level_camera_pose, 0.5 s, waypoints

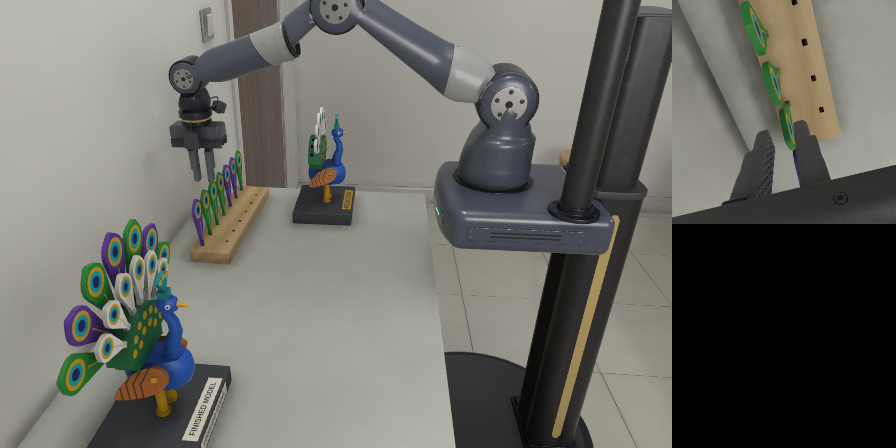R -296 461 1121, 2 100 0, 99 -2 -13, 20. Base. Camera 1392, 0 46 89, 100 0 0
R426615530502600500599498487020 B500500500

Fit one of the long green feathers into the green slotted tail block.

R426625526502600500599498487020
